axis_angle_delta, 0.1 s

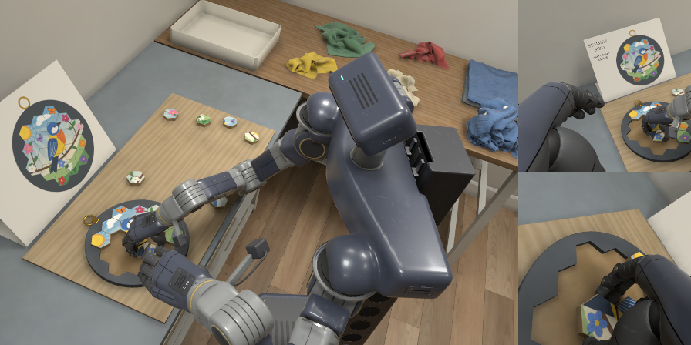R 497 -40 36, 0 -2 -100, 99 14 0, 44, tips 15 16 124, 24 75 125, 7 75 125, -10 42 57, -22 42 52. L 377 217 384, -2 -50 -87, -89 41 -21, 96, tips 15 12 123, 21 -106 124, 4 -106 125, -13 -107 122, -28 -104 102. Base. Camera 345 646 1122, -11 -67 -73, -99 2 13

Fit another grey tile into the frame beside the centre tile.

right position: -0.1 0.0 0.1; gripper: 4.3; thumb: 0.0 -0.1 0.0; index: 0.0 0.1 0.0; middle: 0.0 0.1 0.0; ring: 0.0 0.0 0.0; little: 0.0 0.0 0.0
left position: 0.0 0.0 0.0; rotation: 0.97 0.24 0.01 0.1
base: 0.0 0.0 0.0
